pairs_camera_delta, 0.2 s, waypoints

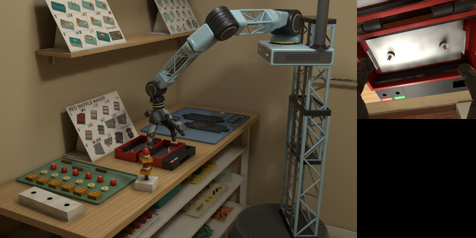R -81 116 2132, 10 97 23, 68 -23 69, 142, tips 0 -83 176, 30 125 157, 0 82 178, -30 124 157. Camera 825, 0 -96 -29

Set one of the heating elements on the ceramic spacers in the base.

position x=+0 y=-15 z=+5 rotation rx=+0.0 ry=+0.0 rz=+0.0 grip=-11 thumb thumb_x=+0 thumb_y=+7 thumb_z=+0 index index_x=+0 index_y=+0 index_z=+0 middle middle_x=+0 middle_y=-7 middle_z=+0 ring ring_x=+0 ring_y=+0 ring_z=+0
